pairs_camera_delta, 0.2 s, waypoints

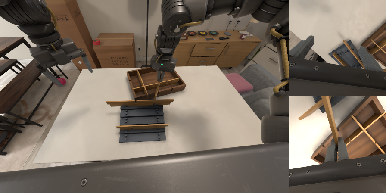R 83 -93 518, -1 61 80, -96 -23 16, 5. L -275 -82 382, 0 59 80, 74 -54 40, 110. Base. Camera 536, 0 -59 -80

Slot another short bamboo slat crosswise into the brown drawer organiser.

R: position x=+25 y=-54 z=+39 rotation rx=+0.8 ry=-11.0 rz=-14.9 grip=-5 | L: position x=+0 y=+0 z=+0 | base forward=+0 left=+0 turn_left=+0.0
